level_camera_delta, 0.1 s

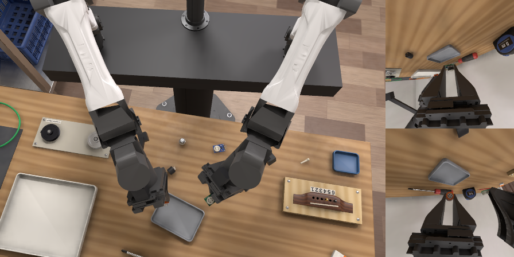R -67 746 107, 34 73 -59, 94 -27 21, 17. L 60 745 115, -53 72 -45, 56 -10 -82, 21. Camera 838, 0 93 35, 100 0 0

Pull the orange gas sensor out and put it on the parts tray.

R505507491487491513490 L505500490504495502490
